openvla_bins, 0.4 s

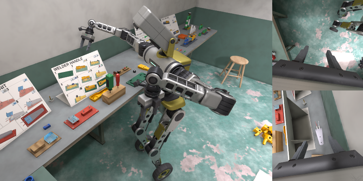R -433 -356 1480, -35 92 16, -80 -39 46, 70. L 59 110 809, -6 80 60, 80 -32 51, 60. Base. Camera 883, 6 -80 -59

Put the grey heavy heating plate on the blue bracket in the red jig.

121 180 160 128 128 128 163 128 128 128 128 128 128 140 128 128 128
